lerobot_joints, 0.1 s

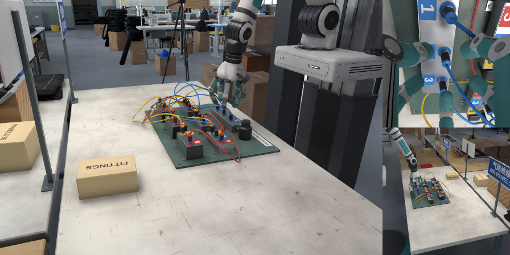R joints -5 19 137 -19 21 73, 435 5 97, 9 -11 -99, 62 -77 14, 56, tips 0 -36 147, 36 -12 147, 22 30 147, -21 29 146, -34 -11 146. Torso joints 728. Base. Camera 915 960 437, -31 -87 -39, -94 34 0
{"j1.pos": -5.1, "j2.pos": 18.6, "j3.pos": 136.8, "j4.pos": -18.6, "j5.pos": 21.2, "j6.pos": 73.3, "grip.pos": 36, "thumb_x.pos": 0.0, "thumb_y.pos": -36.0, "thumb_z.pos": 146.8, "index_x.pos": 36.3, "index_y.pos": -11.7, "index_z.pos": 146.6, "middle_x.pos": 21.5, "middle_y.pos": 29.6, "middle_z.pos": 146.6, "ring_x.pos": -21.1, "ring_y.pos": 29.1, "ring_z.pos": 146.5, "little_x.pos": -34.2, "little_y.pos": -11.4, "little_z.pos": 146.4, "t1.pos": 728.2, "forward.pos": 0.0, "left.pos": 0.0, "turn_left.pos": 0.0}

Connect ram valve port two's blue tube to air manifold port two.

{"j1.pos": -4.2, "j2.pos": 12.4, "j3.pos": 136.6, "j4.pos": -11.9, "j5.pos": 27.6, "j6.pos": 65.6, "grip.pos": 36, "thumb_x.pos": 0.0, "thumb_y.pos": -36.1, "thumb_z.pos": 146.8, "index_x.pos": 35.2, "index_y.pos": -11.7, "index_z.pos": 147.1, "middle_x.pos": 21.5, "middle_y.pos": 29.4, "middle_z.pos": 146.6, "ring_x.pos": -20.8, "ring_y.pos": 29.5, "ring_z.pos": 146.5, "little_x.pos": -34.2, "little_y.pos": -11.6, "little_z.pos": 146.3, "t1.pos": 728.3, "forward.pos": 0.0, "left.pos": 0.0, "turn_left.pos": 0.0}
